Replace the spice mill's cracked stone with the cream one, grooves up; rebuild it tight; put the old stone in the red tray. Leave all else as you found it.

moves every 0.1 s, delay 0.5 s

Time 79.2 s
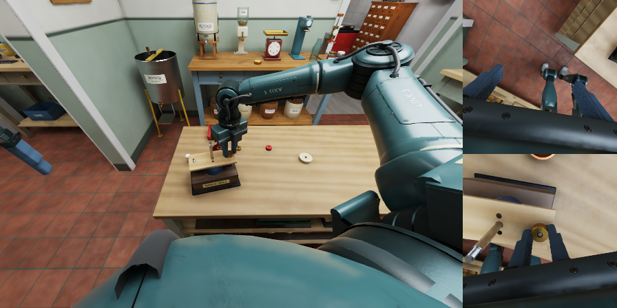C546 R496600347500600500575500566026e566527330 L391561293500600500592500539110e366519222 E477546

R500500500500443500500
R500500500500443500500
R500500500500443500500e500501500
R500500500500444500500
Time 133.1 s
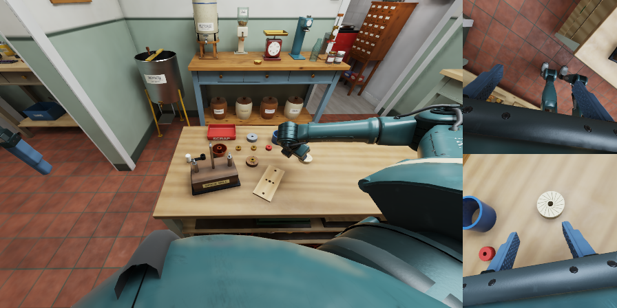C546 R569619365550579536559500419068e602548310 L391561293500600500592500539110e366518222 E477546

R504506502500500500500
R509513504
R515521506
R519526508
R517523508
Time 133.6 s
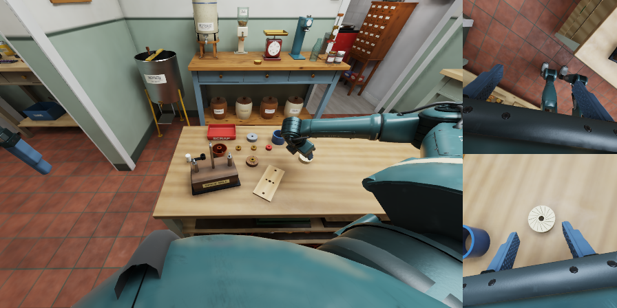C546 R575618365554579529548500412068e602546310 L390561293500600500592500539110e366518222 E477546

R511516506
R505508503
R501504501
hold
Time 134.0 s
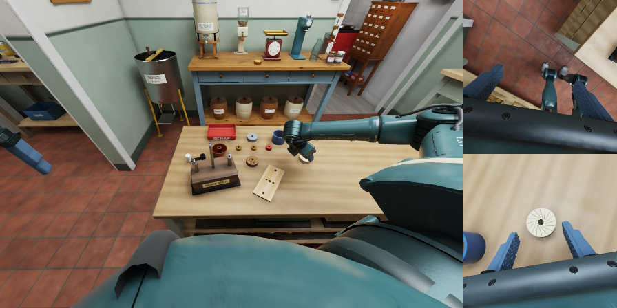C546 R578623367554579529548500412068e602548310 L391561293500600500592500539110e366518222 E477546

hold
R500500500500500500476
hold
hold
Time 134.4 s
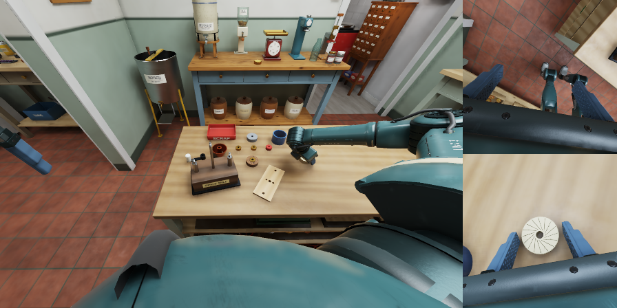C546 R584630369554579529548500412068e602550310 L391561293500600500592500539110e366518222 E477546

hold
hold
hold
hold
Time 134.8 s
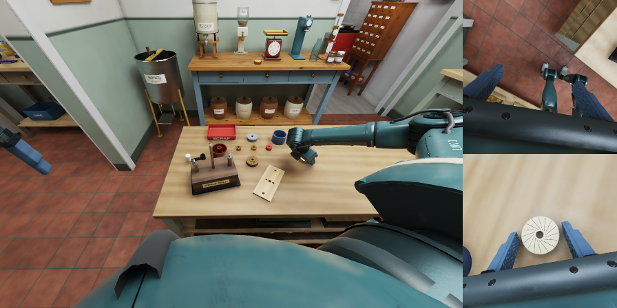C546 R584631370554579529548500412063e602550310 L391561293500600500592500539110e366518222 E477546

hold
R499491500500499500500
R496482499500497500500
R484475495500492500500
R471471490500487500500
R461471487500485500500
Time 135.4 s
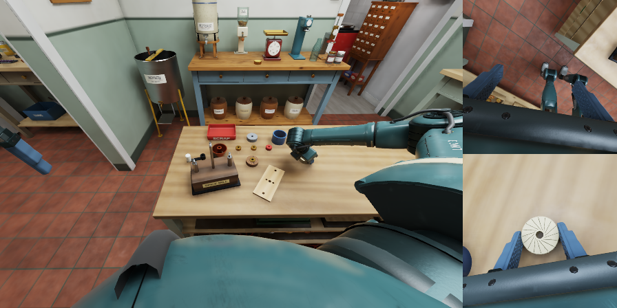C546 R584631370554579529548500412055e602550310 L391561293500600500592500539110e366518222 E477546

R456473485500484500500
R454476484500484499500
R454475485500484500500e489494511
R454475485500484500500
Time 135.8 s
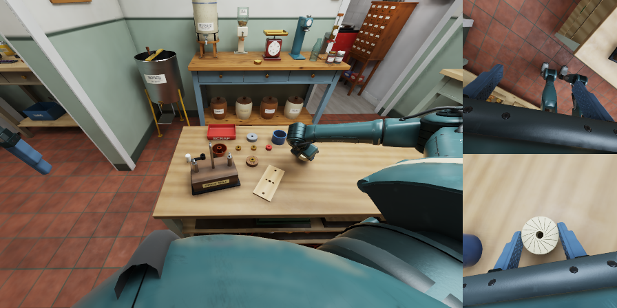C546 R579623368551579534555500417055e603548308 L390561293500600500592500539110e366518222 E477546

R453475484500484500500
R454477483500485500500
R454476484500485500500
R454476484500484500500
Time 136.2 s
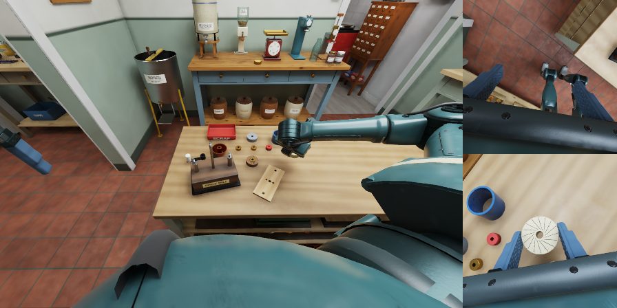C546 R560612362542579545573500432055e603546309 L390561293500600500592500539110e366518222 E477546

R454476484500484500500e476493518
R454476483500484500500e471489519
R453476483500484500500
R454476483500485500500
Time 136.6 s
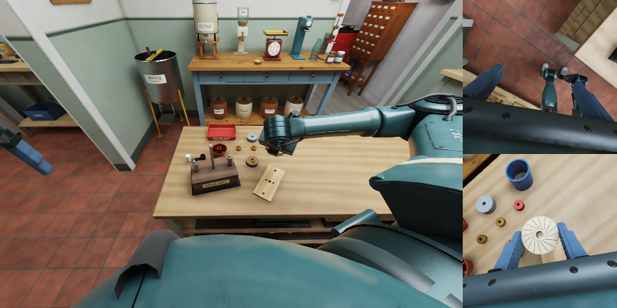C546 R540601355530579554587500451055e597544315 L391562293500600500592500539110e366518222 E477546

R454475483500485501500
R453476483500484500500
R453477483500483500500
R453481482500482500500e466487509
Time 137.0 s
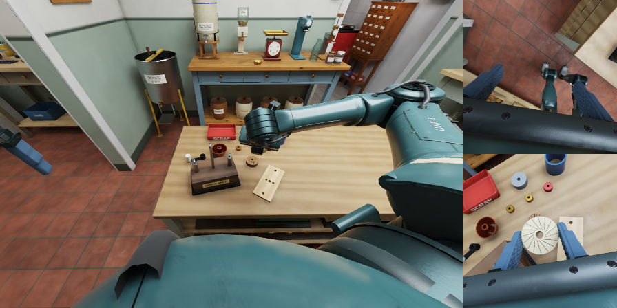C546 R520590348517579559596500473055e586541323 L390561293500600500592500539110e366518222 E477546

R456486483500483501500e469488506
R468497488500485501500
R481506493500489500500
R493506497500494500500
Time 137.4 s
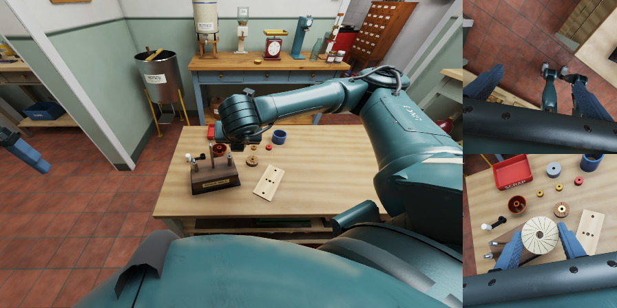C546 R502581342504579562600500493055e571537329 L390561293500600500592500539110e366518222 E477546

R498502499
hold
hold
R498500511
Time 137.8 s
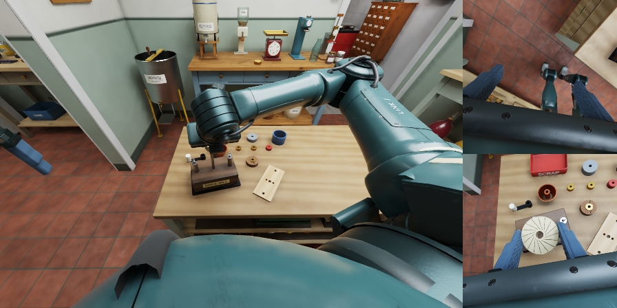C546 R483576335488579560598500520055e559533333 L391561293500600500592500539110e367518222 E477546

R496501521
R495505523
R495509520
R497514512
R499519504
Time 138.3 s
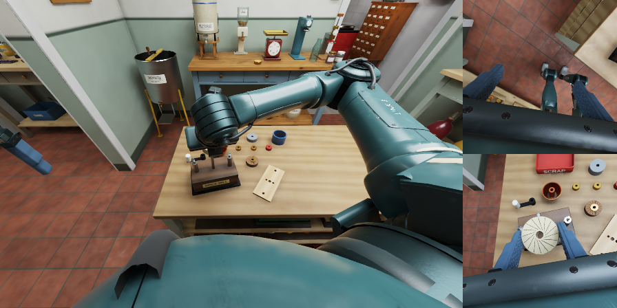C546 R482578335486579560597500523055e558534333 L391561293500600500592500539110e366518222 E477546

R500529500
R500539500e499517500
R500545500
R500545499
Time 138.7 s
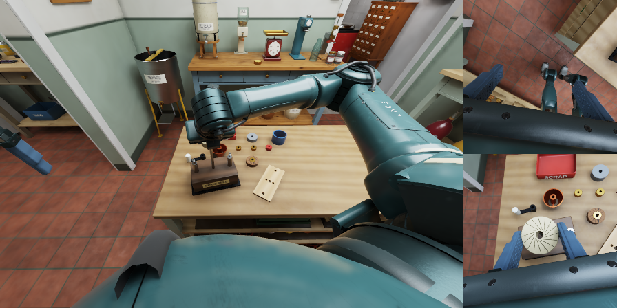C546 R480580343486579560597500523055e559536332 L391561293500600500592500539110e366518222 E477546

R500541499
R500534500
R500524499
R500514499
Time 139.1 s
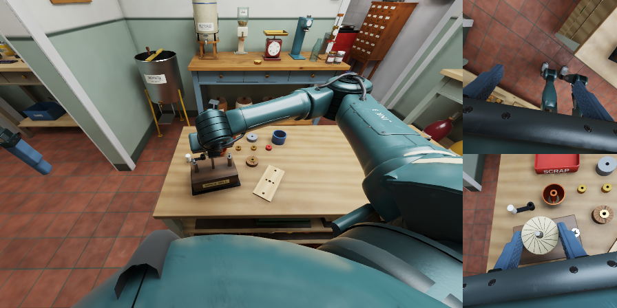C546 R480590345486579560597500523055e559542333 L390561293500600500592500539110e366519222 E477546

R500505500
R500501500
hold
hold
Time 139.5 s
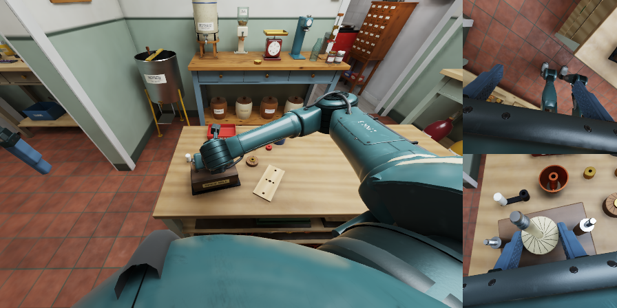C546 R480609345486579560597500523055e558551332 L390561293500600500592500539110e366518222 E477546

R500501500500500500514
hold
hold
hold
hold
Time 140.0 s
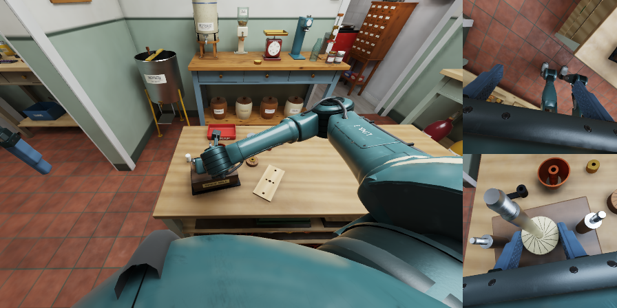C546 R480613345486579560597500523055e558553331 L391561293500600500592500539110e366518222 E477546

hold
R502493495e500493501
R503484490
R503471490
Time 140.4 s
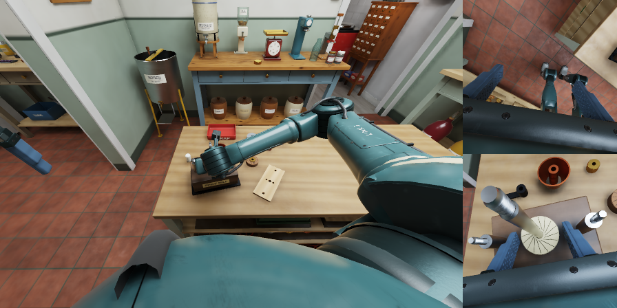C546 R480613345486579560597500523069e558553331 L391561293500600500592500539110e366518222 E477546

R502460492
R501452494
R502448495500501500466e501471502
R508449498
R516455502
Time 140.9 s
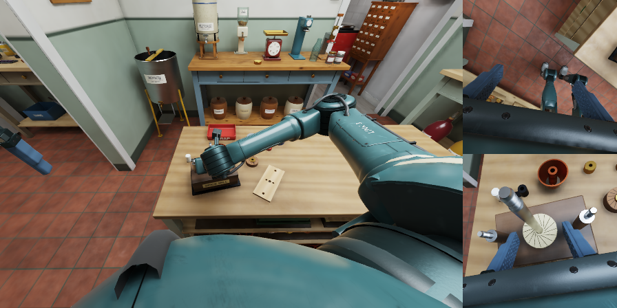C546 R481609342486579560597500523069e558551332 L391561293500600500592500539110e366518222 E477546

R528474509
R538493516
R543511519
R542522520
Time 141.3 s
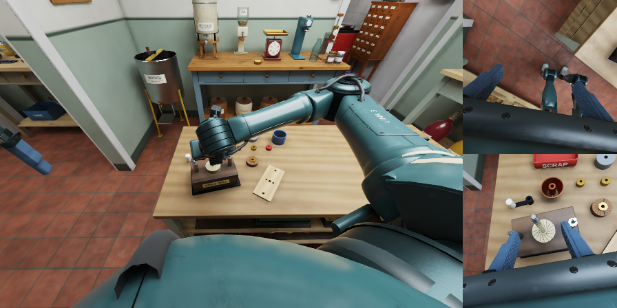C546 R481591339486578560597500523065e559542333 L390561293500600500592500539110e366518222 E477546

R542528520
R541530519e544509472
R538534518e537507473
R533538516
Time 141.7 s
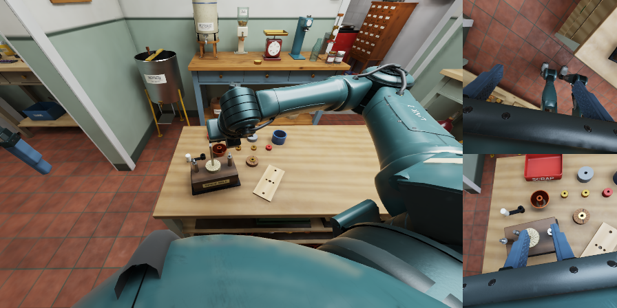C546 R494579344486579560597500523035e572536329 L390561293500600500592500539110e366518222 E477546

R525544512
R517545508
R509537505
R504526502
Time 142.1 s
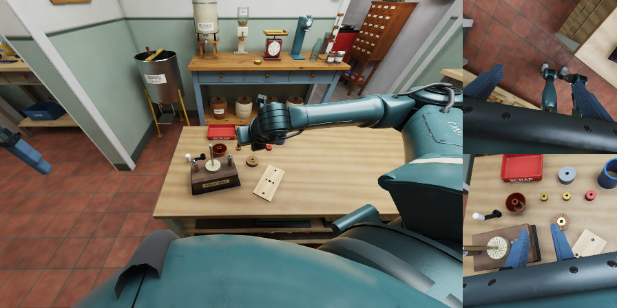C546 R513591352486579560597500523035e593541318 L390561293500600500592500539110e366518222 E477546

R501512500
hold
R500500500
hold
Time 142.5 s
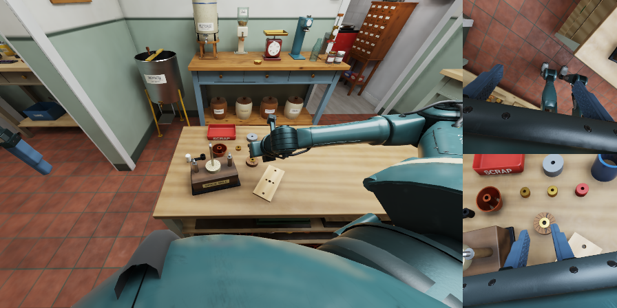C546 R523610357486579560597500523035e601546311 L391561293500600500592500539110e366518222 E477546

R500501501
R499505504
R498512509
R496521516e489506509
R495526520e486507511
R495521518
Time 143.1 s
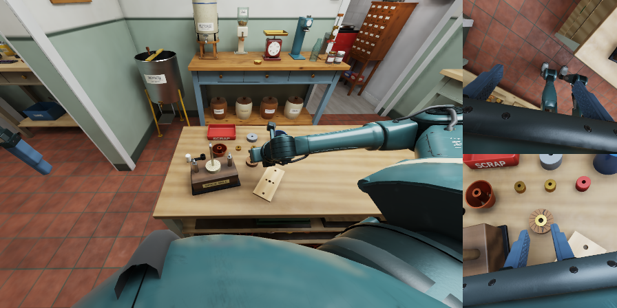C546 R523615357486579560597500523035e601548311 L390561293500600500592500539110e366518222 E477546

R497515512
R498509506
R500505502
R500502500
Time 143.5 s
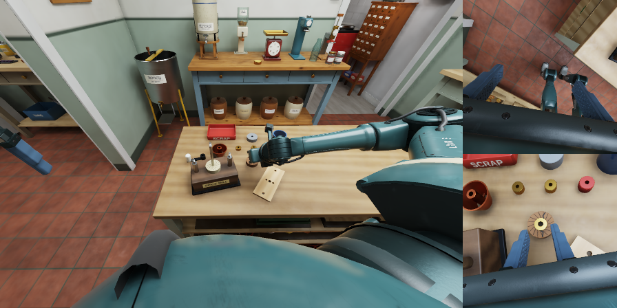C546 R522620361486579560597500522035e598550313 L390561293500600500592500539110e366518222 E477546

hold
hold
R500500500500500500478
hold
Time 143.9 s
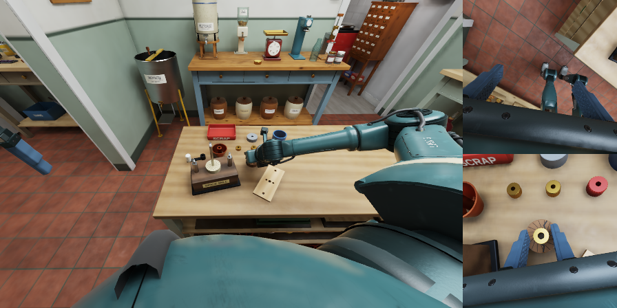C546 R521627366486579560597500523035e594553316 L391561293500600500592500539110e366518222 E477546

hold
hold
hold
hold
R500490500
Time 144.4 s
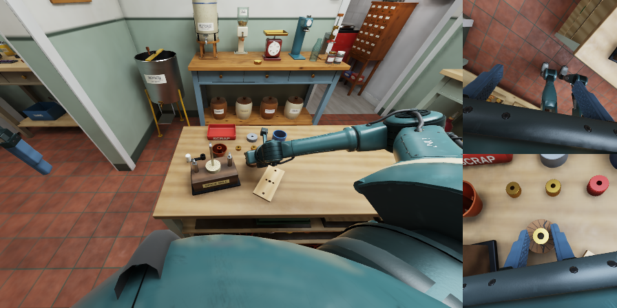C546 R521627367486579560597500522031e594553316 L391561293500600500592500539110e366518222 E477546

R499479499
R494464496
R488454491e502482502
R480451486
R474455482
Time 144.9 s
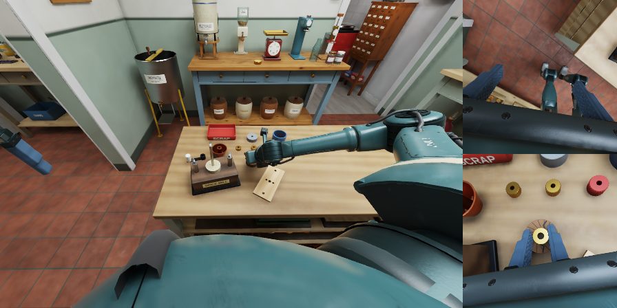C546 R521627367486579560597500522025e594553316 L391561293500600500592500539110e366518222 E477546

R470458479
R467461478
R466462477
R466462476e465484520
